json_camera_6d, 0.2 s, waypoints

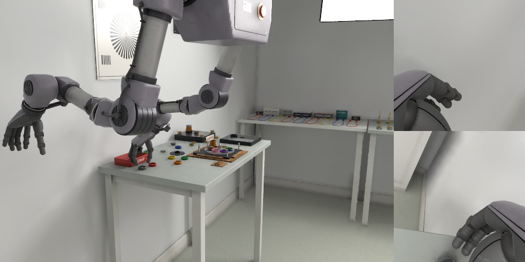R -240 133 1426, 0 98 19, -85 10 -52, 41, tips 15 19 125, 23 75 126, 5 75 126, -11 40 66, -27 38 59. L -520 56 1024, 0 98 19, 83 10 -55, 96, tips 15 12 123, 26 -105 124, 5 -106 125, -16 -106 122, -40 -102 103. Base. Camera 434, 0 -98 -19
{"right": {"position": [-0.240, 0.133, 1.426], "rotation": [0.525, 0.159, -0.836, -0.851, 0.102, -0.515], "gripper": 0.041, "thumb": [0.015, 0.019, 0.125], "index": [0.023, 0.075, 0.126], "middle": [0.005, 0.075, 0.126], "ring": [-0.011, 0.040, 0.066], "little": [-0.027, 0.038, 0.059]}, "left": {"position": [-0.520, 0.056, 1.024], "rotation": [0.560, -0.157, 0.813, 0.828, 0.102, -0.551], "gripper": 0.096, "thumb": [0.015, 0.012, 0.123], "index": [0.026, -0.105, 0.124], "middle": [0.005, -0.106, 0.125], "ring": [-0.016, -0.106, 0.122], "little": [-0.040, -0.102, 0.103]}, "base": [0.000, 0.000, 0.000]}

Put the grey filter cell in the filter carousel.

{"right": {"position": [-0.242, 0.135, 1.427], "rotation": [0.525, 0.159, -0.836, -0.851, 0.102, -0.515], "gripper": 0.041, "thumb": [0.015, 0.019, 0.125], "index": [0.023, 0.076, 0.126], "middle": [0.005, 0.075, 0.126], "ring": [-0.011, 0.040, 0.066], "little": [-0.027, 0.038, 0.059]}, "left": {"position": [-0.520, 0.055, 1.024], "rotation": [0.560, -0.157, 0.813, 0.828, 0.102, -0.551], "gripper": 0.096, "thumb": [0.015, 0.012, 0.123], "index": [0.026, -0.105, 0.124], "middle": [0.005, -0.106, 0.125], "ring": [-0.016, -0.106, 0.122], "little": [-0.040, -0.102, 0.103]}, "base": [0.000, 0.000, 0.000]}
